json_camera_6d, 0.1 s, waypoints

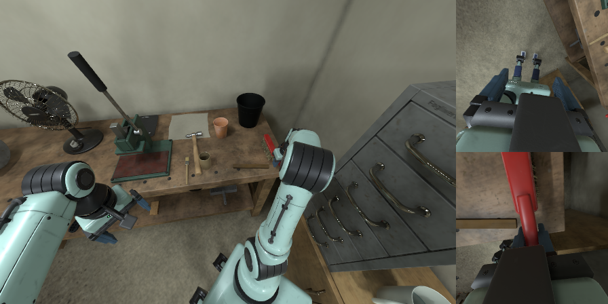R 257 59 782, -3 50 86, 99 -13 10, 26. L -276 194 426, 0 64 77, 59 -62 52, 94. Camera 684, 0 -64 -77
{"right": {"position": [0.257, 0.059, 0.782], "rotation": [-0.160, -0.856, 0.491, 0.987, -0.125, 0.104], "gripper": 0.026}, "left": {"position": [-0.276, 0.194, 0.426], "rotation": [-0.810, -0.451, 0.376, 0.587, -0.622, 0.519], "gripper": 0.094}}

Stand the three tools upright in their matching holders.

{"right": {"position": [0.253, 0.003, 0.729], "rotation": [-0.219, -0.832, 0.510, 0.975, -0.211, 0.075], "gripper": 0.016}, "left": {"position": [-0.276, 0.194, 0.425], "rotation": [-0.810, -0.451, 0.376, 0.587, -0.622, 0.519], "gripper": 0.094}}
